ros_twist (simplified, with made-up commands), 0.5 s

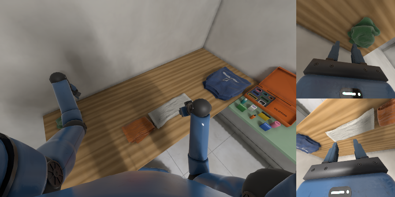R 463 -197 1077, 44 -1 -90, -27 95 -14, 48. L 563 552 1003, 8 15 -99, -87 50 1, 38. Base. Head 3 54. Camera 103 4 1694, 58 3 -81, 5 -100 0

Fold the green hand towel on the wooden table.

right_twist: {linear: {x: -0.001, y: 0.000, z: -0.093}, angular: {x: 0.00, y: 0.00, z: 0.00}}
right_gripper: {position: 0.048}
left_twist: {linear: {x: 0.002, y: 0.000, z: -0.094}, angular: {x: 0.00, y: 0.00, z: 0.00}}
left_gripper: {position: 0.038}
cmd_vel: {linear: {x: 0.000, y: 0.000}, angular: {z: 0.000}}
head: {pan: 0.00, tilt: 0.00}
